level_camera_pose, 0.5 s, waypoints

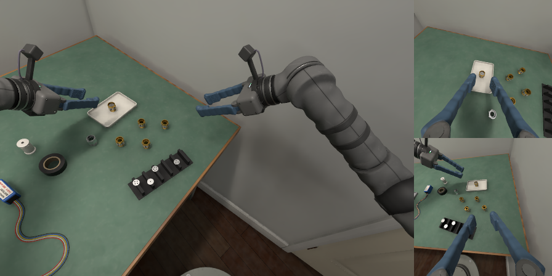R 71 409 391, -66 68 30, 41 0 91, 36. L -265 484 431, 39 65 65, 86 0 -51, 36. Camera 601, 14 81 56, 98 -17 0
R518602348434568530541500591036 L434621358539565565586500449036

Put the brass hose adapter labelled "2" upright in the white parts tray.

done
